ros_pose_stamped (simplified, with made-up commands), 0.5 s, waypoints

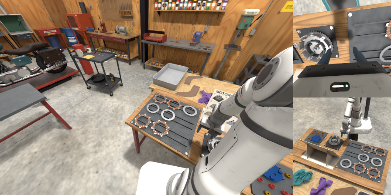R 370 -154 987, -1 -1 -100, 40 91 -2, 71. Base. Camera 6 164 1584, 73 12 -68, 17 -99 0
pose: {position: {x: 0.3702, y: -0.1536, z: 0.9866}, orientation: {x: -0.206, y: -0.978, z: 0.007, w: 0.003}}
gripper: {position: 0.0708}
base: {forward: 0.0000, left: 0.0000, turn_left: 0.000}

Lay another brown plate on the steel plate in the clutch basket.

pose: {position: {x: 0.4198, y: 0.0323, z: 0.9371}, orientation: {x: -0.258, y: -0.966, z: 0.004, w: 0.000}}
base: {forward: 0.0001, left: 0.0000, turn_left: 0.000}
